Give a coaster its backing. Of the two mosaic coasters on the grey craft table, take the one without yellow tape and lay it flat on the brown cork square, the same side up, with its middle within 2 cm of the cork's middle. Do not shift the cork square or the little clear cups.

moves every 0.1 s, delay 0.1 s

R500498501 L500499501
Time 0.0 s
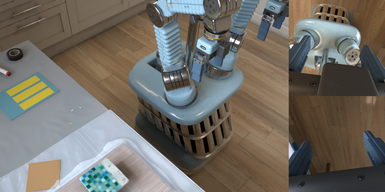C546 R547654423500600500573500568094e516636484 L609653473500600500427500432094e613636541

R498499499499500501500
R495501496498500502496
R488503491496500505500
R482506485493500507496
R474509476490500511500
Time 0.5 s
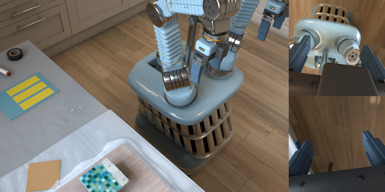C546 R544655420495600496573507568086e516636485 L609653473500600500427500432094e613636541

R467512469487500514495
R461514463484501516500
R457515460483501518495
R455514459482500519500
R455514458482500519496
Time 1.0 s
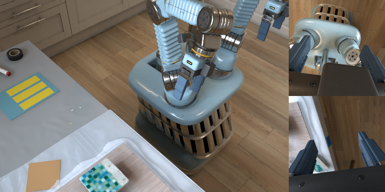C546 R526663402470592473567540562076e516636488 L609653473500600500427500432094e613636541

R455513458482500519500
R455514458482500519495
R455513458482500520500
R455513459481500520495
R458512460482500519500
